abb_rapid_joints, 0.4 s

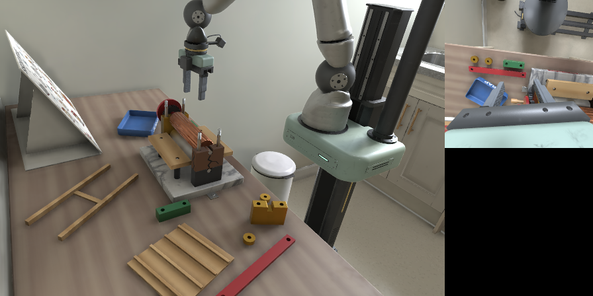R joints 36 15 10 117 -4 48 -36, 420 -199 151, 0 -1 -100, -20 98 -1, 62. Torso joints 499. Base. Camera 851 637 506, -48 -72 -50, -86 51 8
MoveAbsJ [36.4,15.2,10.2,116.9,-4.0,48.0,-35.6], vmax, fine, tool0;
g_MoveTo 62.3;
Set_torso [498.7];
Set_base [0.0,0.0,0.0];

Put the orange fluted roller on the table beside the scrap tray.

MoveAbsJ [35.1,14.3,19.8,110.7,-6.0,56.0,-59.7], vmax, fine, tool0;
Set_base [0.0,0.2,0.0];
